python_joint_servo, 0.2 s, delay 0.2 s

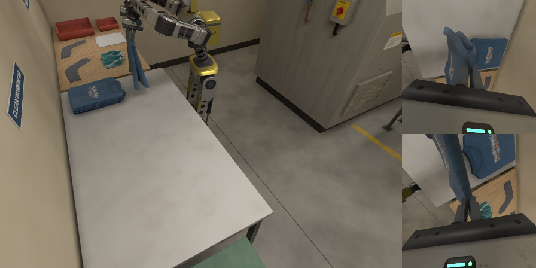R joints 112 32 -84 103 -84 98 -18, 447 -98 407, 31 0 -95, 95 0 31, 8. L joints 120 32 -93 104 101 -91 -19, 447 99 407, 31 0 -95, 95 0 31, 7. Torso joints 478. Base. Camera 446 1494 973, -20 -67 -71, -95 30 -1
right.servo_j([1.962, 0.555, -1.459, 1.799, -1.471, 1.709, -0.312])
right.gripper.move(0.008)
left.servo_j([2.097, 0.564, -1.625, 1.807, 1.755, -1.588, -0.329])
left.gripper.move(0.007)
torso.move(0.478)
base.move(0.000, 0.000, 0.000)

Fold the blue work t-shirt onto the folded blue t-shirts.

right.servo_j([1.962, 0.560, -1.457, 1.802, -1.470, 1.709, -0.315])
left.servo_j([2.098, 0.561, -1.625, 1.807, 1.755, -1.589, -0.325])
left.gripper.move(0.005)
base.move(0.008, 0.000, 0.068)
